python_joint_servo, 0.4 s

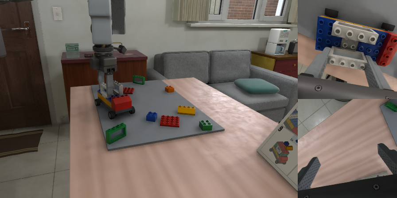R joints 147 2 -135 110 -33 41 -164, 455 -76 1162, 0 0 -100, 0 100 0, 110. L joints 105 57 -123 138 -70 -10 22, 344 350 923, 0 -1 -100, 57 -82 1, 63. Torso joints 764. Base. Camera 510 -375 1184, -1 92 -38, 100 2 2
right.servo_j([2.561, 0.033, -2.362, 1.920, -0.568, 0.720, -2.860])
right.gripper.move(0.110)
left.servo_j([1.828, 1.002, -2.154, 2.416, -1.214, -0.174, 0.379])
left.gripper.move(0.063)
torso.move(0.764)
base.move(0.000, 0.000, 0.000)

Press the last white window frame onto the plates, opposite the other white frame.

right.servo_j([2.565, 0.035, -2.361, 1.923, -0.568, 0.720, -2.859])
left.servo_j([1.830, 0.990, -2.152, 2.425, -1.224, -0.170, 0.402])
left.gripper.move(0.076)
